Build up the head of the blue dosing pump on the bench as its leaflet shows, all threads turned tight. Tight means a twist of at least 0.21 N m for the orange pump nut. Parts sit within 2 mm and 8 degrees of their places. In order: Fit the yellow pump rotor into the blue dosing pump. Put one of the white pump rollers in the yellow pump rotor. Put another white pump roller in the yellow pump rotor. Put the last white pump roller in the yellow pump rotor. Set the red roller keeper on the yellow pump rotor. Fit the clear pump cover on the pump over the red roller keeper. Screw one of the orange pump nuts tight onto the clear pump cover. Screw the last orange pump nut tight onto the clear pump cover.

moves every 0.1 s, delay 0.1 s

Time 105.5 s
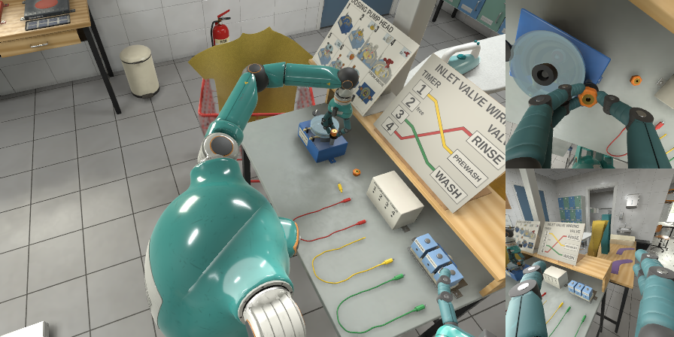C550 R601656304567507574575496434126t500425646i512574647m488574647e540718235 L575728489501600500564499423016t500517644i512486645m488482646e500672493

L497500499500555501500
L497500500500555500500
L497499500500555500500
L497500501500555501500
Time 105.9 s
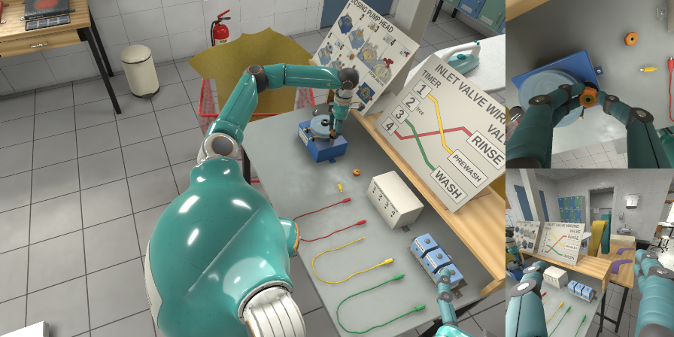C550 R601656304567507574575496434126t500425646i512574647m488574647e540718235 L575728488501600500487500401016t500516644i512486645m488482646e500674494

L497500501500555501500e499498500
L498499502500554500500
L498500502500552500500
L499500502500543500500
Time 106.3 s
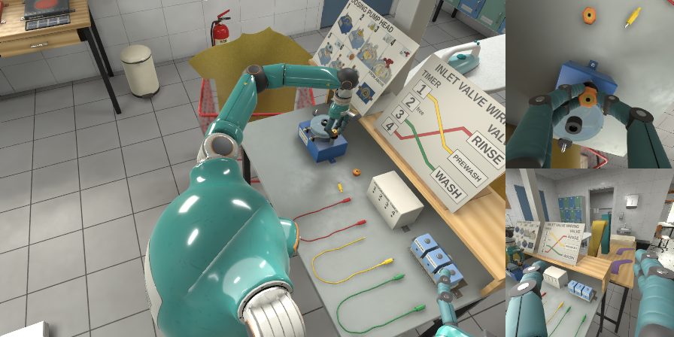C550 R601656304567507574575496434126t500425646i512574647m488574647e540718235 L575728488501600500418500443016t500517644i512486645m488482646e500674494

L499499502500532501500
L499499502500517500500
L500500502500505500500
hold
